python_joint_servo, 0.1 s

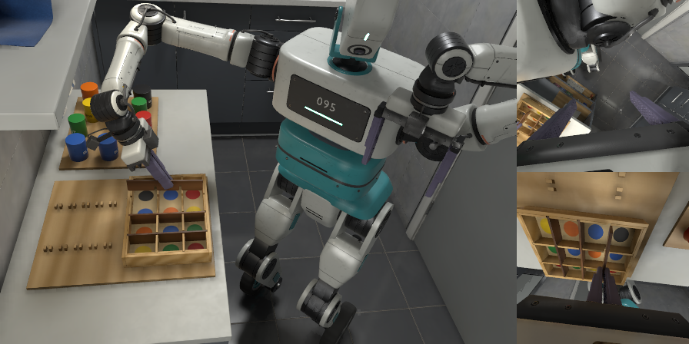R joints 108 63 -116 99 -58 84 78, 383 -278 102, -29 32 -90, -74 -68 0, 4. L joints 5 132 45 129 -27 91 -123, 217 215 333, 0 0 -100, 0 100 0, 128. Torso joints 321. Base. Camera 933 326 911, -62 -38 -68, -59 80 9
right.servo_j([1.890, 1.101, -2.016, 1.735, -1.007, 1.472, 1.356])
right.gripper.move(0.004)
left.servo_j([0.087, 2.312, 0.787, 2.252, -0.476, 1.597, -2.150])
left.gripper.move(0.128)
torso.move(0.321)
base.move(0.000, 0.000, 0.000)

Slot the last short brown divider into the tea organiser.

right.servo_j([1.871, 1.089, -2.020, 1.741, -1.016, 1.466, 1.335])
right.gripper.move(0.000)
